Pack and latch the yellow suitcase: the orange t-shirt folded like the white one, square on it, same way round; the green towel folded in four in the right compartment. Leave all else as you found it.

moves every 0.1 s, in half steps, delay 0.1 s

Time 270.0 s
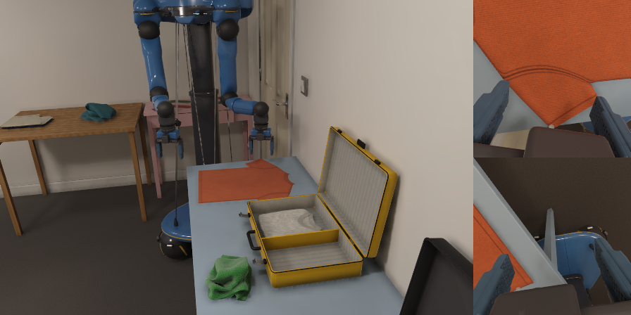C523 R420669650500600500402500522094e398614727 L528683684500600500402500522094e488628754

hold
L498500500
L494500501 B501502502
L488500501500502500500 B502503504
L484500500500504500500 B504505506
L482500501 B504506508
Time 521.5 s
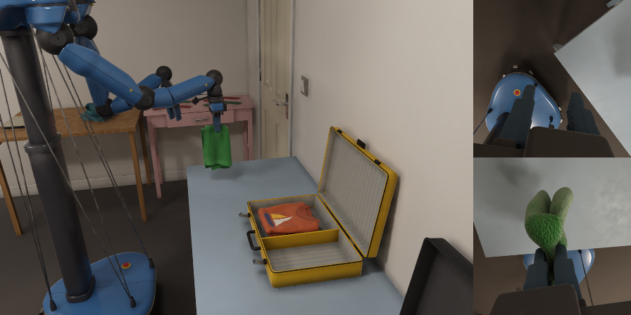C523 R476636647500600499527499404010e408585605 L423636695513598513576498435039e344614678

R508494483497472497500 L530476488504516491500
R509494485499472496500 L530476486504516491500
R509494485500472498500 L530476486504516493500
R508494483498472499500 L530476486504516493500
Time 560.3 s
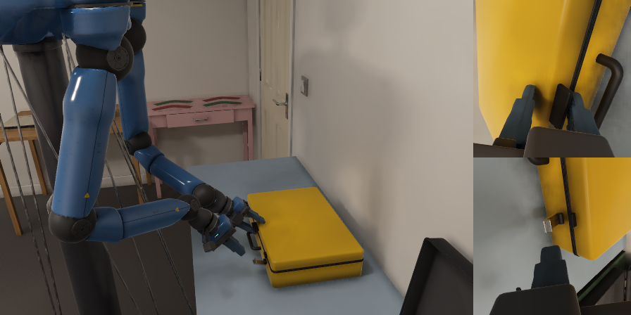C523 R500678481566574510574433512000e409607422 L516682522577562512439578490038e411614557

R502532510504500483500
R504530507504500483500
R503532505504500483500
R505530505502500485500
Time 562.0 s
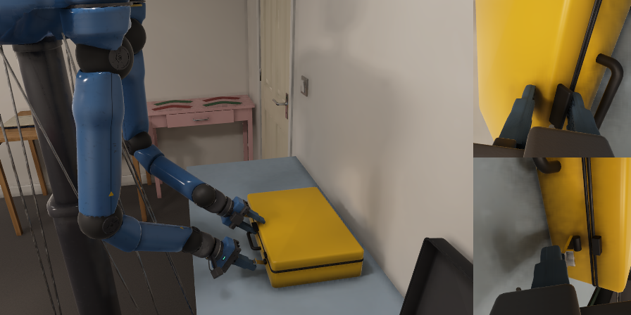C523 R509695486581557513556418509000e420612432 L516682522577562512439578490038e411614557

R502490501
R504488499500500502500
R504490499
R504490501
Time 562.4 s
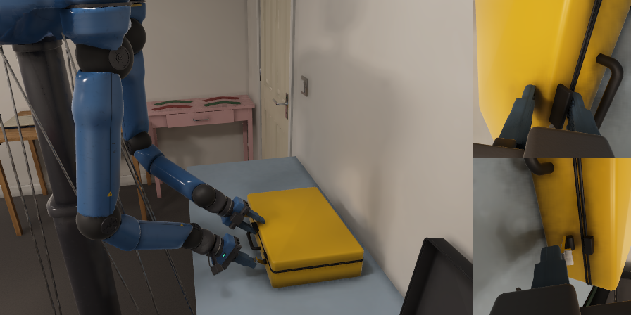C523 R509692486581558512557418509000e419611431 L516682522577562512439578490038e411614557

R504490501
R506490500
R506490499
R506490499
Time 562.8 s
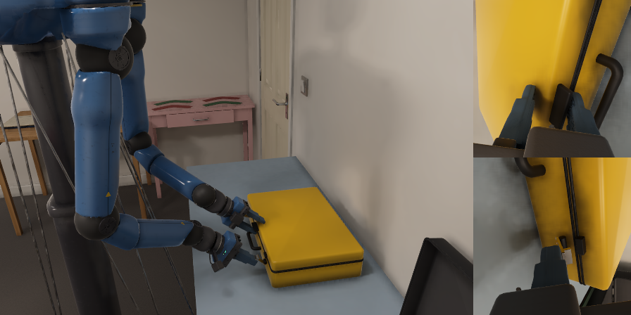C523 R510690486581558512557418509000e418611430 L516682522577562512439578490038e411614557

R506490500
R509490502
R511492501
R511492501
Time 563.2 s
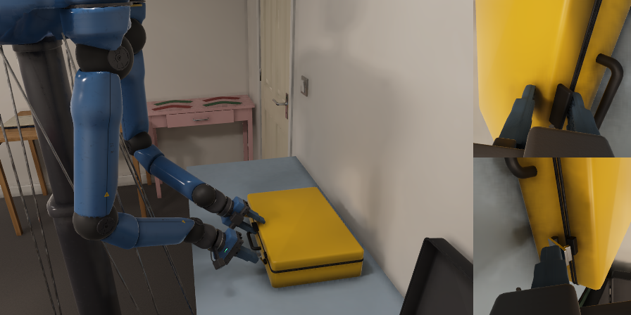C523 R511688486581558512557418509000e417611430 L516682522577562512439578490038e411614557

R511494501
R511494501
R513494501
R513496501
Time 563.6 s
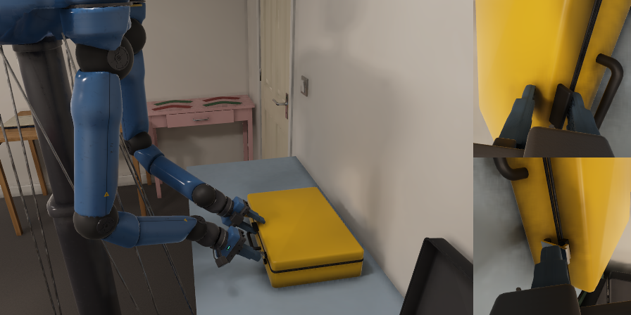C523 R513686486581558512557418509000e417611431 L516682522577562512439578490038e411614557

R513496501
R513496503
R513496503
L495514503
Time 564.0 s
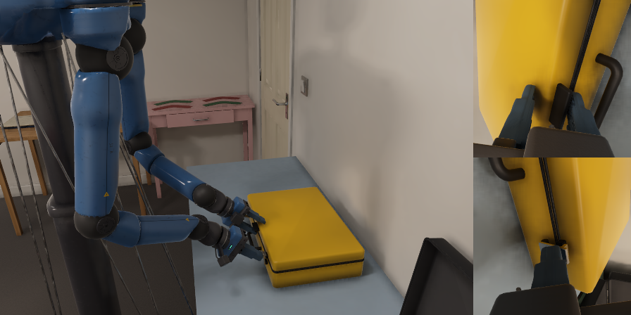C523 R514686486580558512558419509000e417611432 L516682522577562512439578490039e411614557

hold
R507498504
hold
L495514503500500506481
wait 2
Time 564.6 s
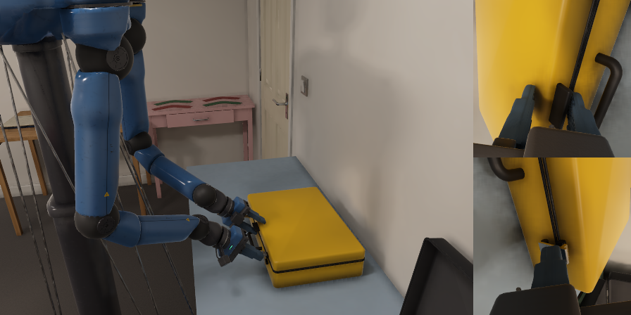C523 R515686486580558512558419509000e418611432 L516682521577562512438578490039e411614557

hold
hold
hold
hold
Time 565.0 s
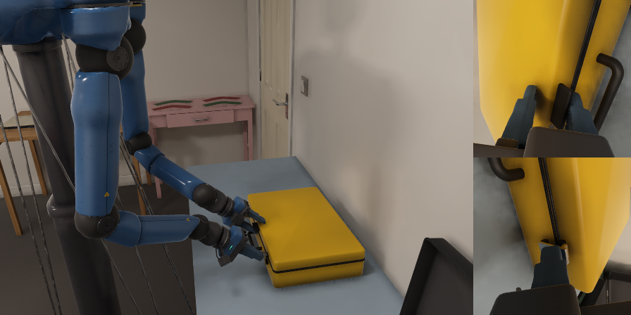C523 R515686486580558512557419509000e418611432 L516682521578562512439579490036e411614557

hold
hold
R510498506
R512498505
R512498505
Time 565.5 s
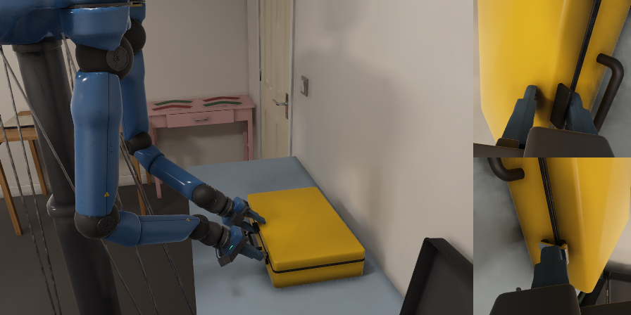C523 R515686486580558512557419509000e418611432 L516682521578561512440579490035e411614557

R514498505
R516498506
hold
R514498507
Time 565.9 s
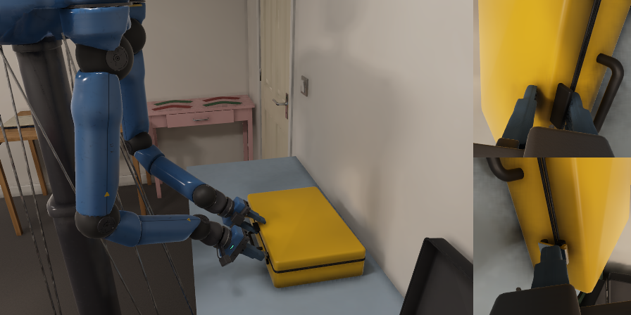C523 R516686486580558512557419509000e418612432 L517682521578561512440579490035e411614557

R516498506
R516498506
R514498507
hold
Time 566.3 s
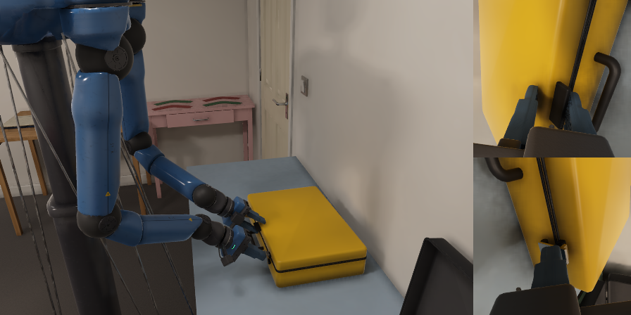C523 R517686486580558512557419509000e418612433 L517681521578561512440579490033e411614557

R510498506
hold
hold
R503498503 L494510501499500504510
R499498502 L498502499500500500500
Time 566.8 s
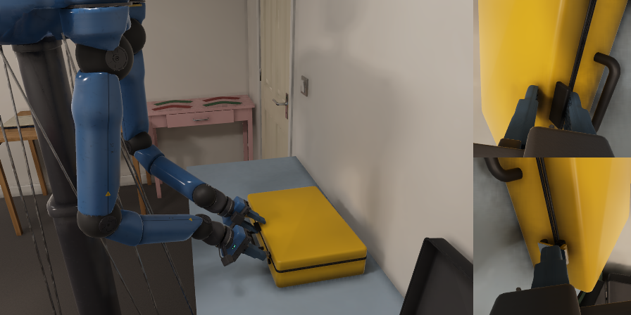C523 R517686486580558512557419509000e418612433 L517681521578561512440579490033e411614557

hold
L498500499
R500498502 L498498500
L494496501
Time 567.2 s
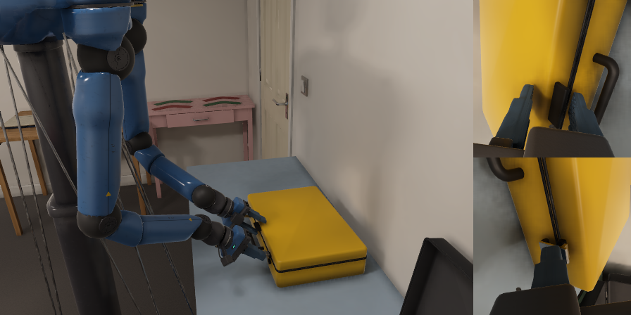C523 R517686486581558512557419509000e418612433 L517681521579560512441580490043e411614557

L481484499499500504500
L468472496500500508500
L476464496497500513500
L491462498494502518497
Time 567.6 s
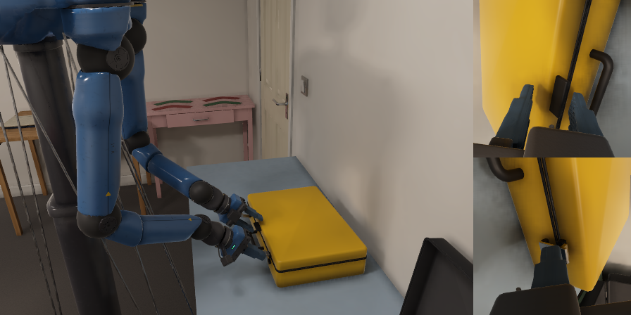C523 R517686486581558512557418509000e418612433 L513678521577563512438578490043e408613560

L506460499493504522500
L516464498493504522500
L522474496493504522500
L524484496491504523500
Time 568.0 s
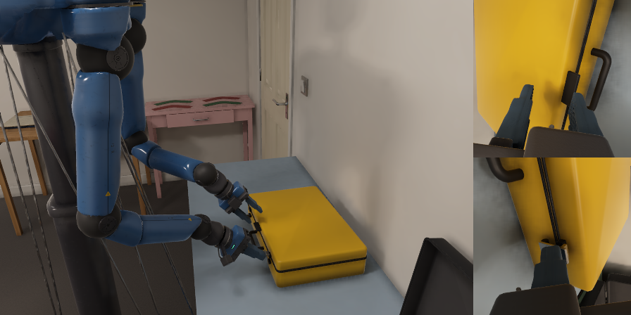C523 R517686486581558512557418509000e418612433 L513669520566575506426566488043e407613559

L527490493489502521500
L532494490489502521500
L537498484491504523500
L538498480491504523500
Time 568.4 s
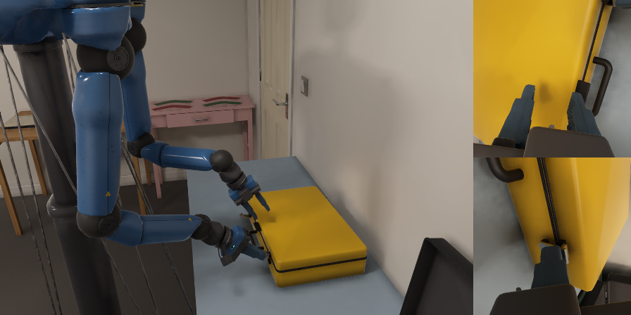C523 R517686486581558512557418509000e418612433 L519667519552585499416552485040e416614553

L540498477489504521497
L541498473489504521500
L538498472489502521500
L533498469489502521500
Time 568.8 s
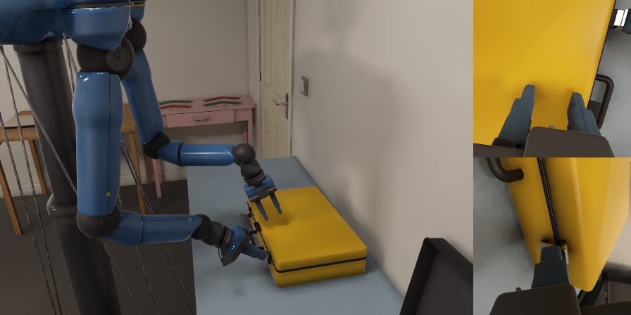C523 R517686486581558512557418509000e418612433 L528666513537592490408535485040e431613548

L530502463489502521500
L530504455488502519500
L528508447488502519500
L524512442488502518500
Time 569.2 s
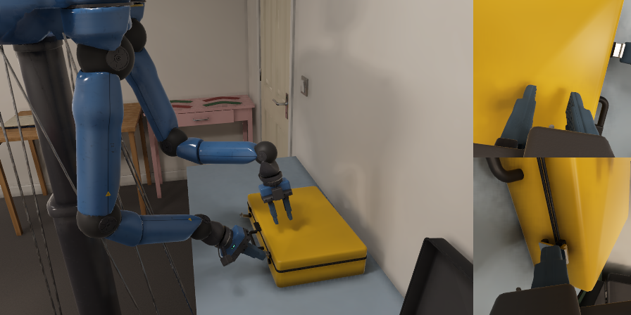C523 R517686486581558512557418509000e418612433 L535667505522596482403519484037e447608542

L520520447488502518500
L516526459490502517500
L510526475493500512500
L505524486496498507500
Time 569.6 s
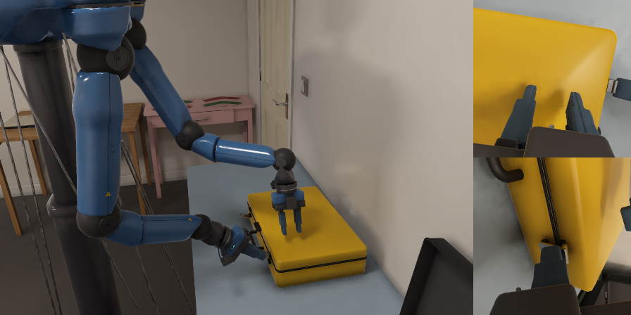C523 R517686486581558512557418509000e418612433 L540671494508596473401504485037e462600537

L501516496
L500504500498500500500
hold
hold
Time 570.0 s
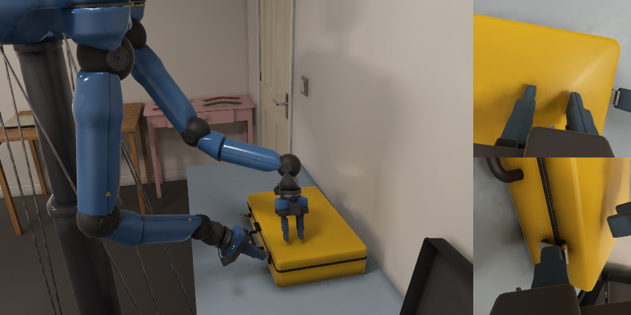C523 R517686486581558512557418509000e418612433 L541675492505596471401500484037e465598535

hold
L500506500
L500512500
L500512500
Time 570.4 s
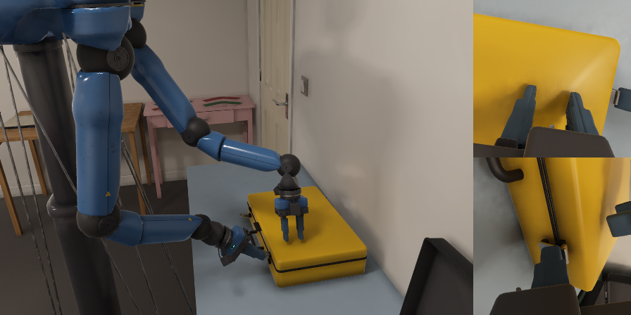C523 R517686486581558512557418509000e418612433 L540675492505596471401500484037e465598535

L500512500
L500514500
L500518500
L498524500
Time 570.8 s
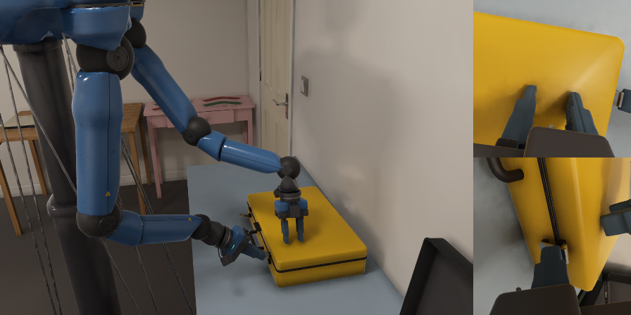C523 R516686487581558512557418509000e418612433 L541677492505596471401500484036e466597535

L498528500
L498532500
hold
L498534500
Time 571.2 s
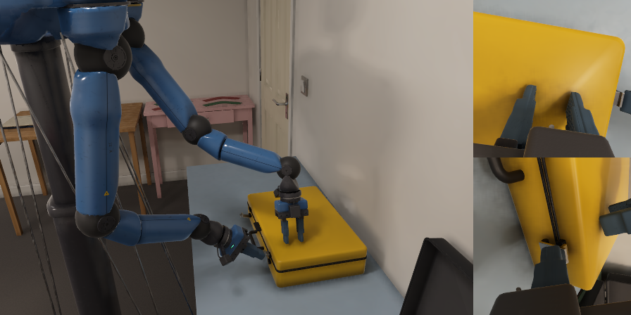C523 R516685487581557512557418509000e418612433 L541677492505596471401500484037e467596535

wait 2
R508502500
R510502499
R513502501
hold
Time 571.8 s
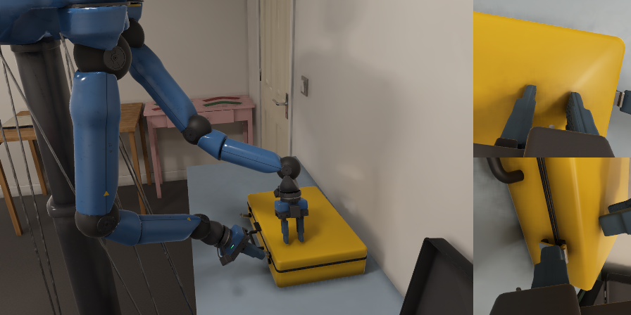C523 R516685487581557512557418509000e418612433 L541677492505596471401500484037e468596535

R513504501
R515504500
R515504500
R516504500
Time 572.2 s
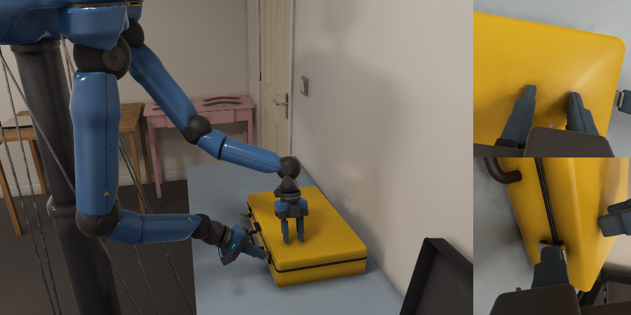C523 R517685487581557512557418509000e418612434 L541677492505596471401500484037e468596535

R517504502
R519504501
R519504501
R521504503
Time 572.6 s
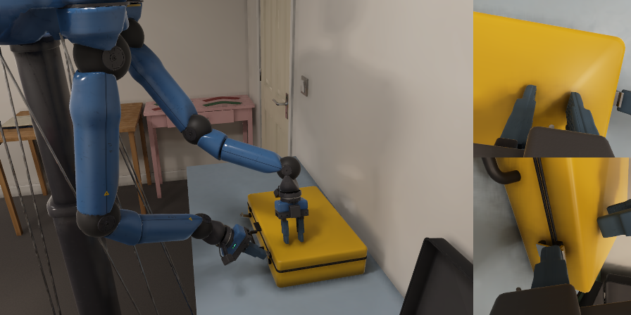C523 R517685487581557513557418509000e419612434 L541677492505596471401500484037e468596535

R521504503
R521506503 L494536500
R521506503
R521506503
